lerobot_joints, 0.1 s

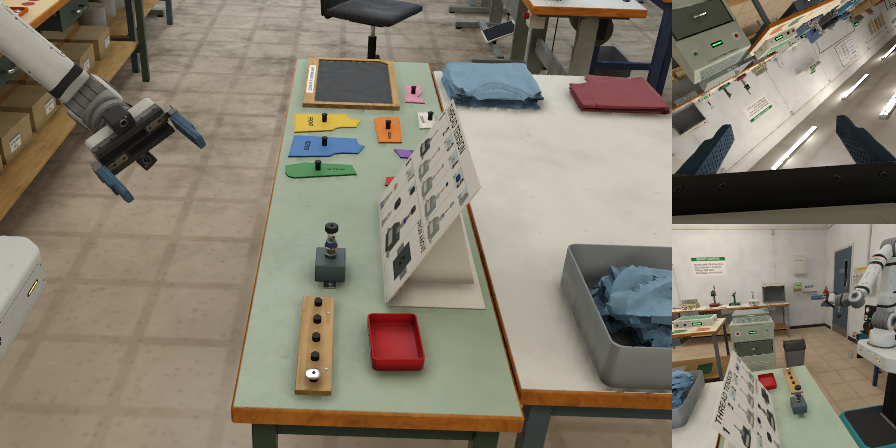R joints -22 -3 142 -100 76 -15, 464 -64 416, 62 -78 -7, 72 54 43, 110. Torso joints 514. Base. Camera 702 -992 877, 0 86 -50, 100 2 3
{"j1.pos": -22.5, "j2.pos": -3.1, "j3.pos": 142.0, "j4.pos": -99.6, "j5.pos": 76.4, "j6.pos": -15.2, "grip.pos": 100, "t1.pos": 513.8, "forward.pos": 0.0, "left.pos": 0.0, "turn_left.pos": 0.0}

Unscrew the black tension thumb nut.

{"j1.pos": -22.6, "j2.pos": -3.4, "j3.pos": 142.2, "j4.pos": -99.5, "j5.pos": 76.6, "j6.pos": -15.2, "grip.pos": 100, "t1.pos": 513.7, "forward.pos": 17.4, "left.pos": 0.0, "turn_left.pos": 0.0}
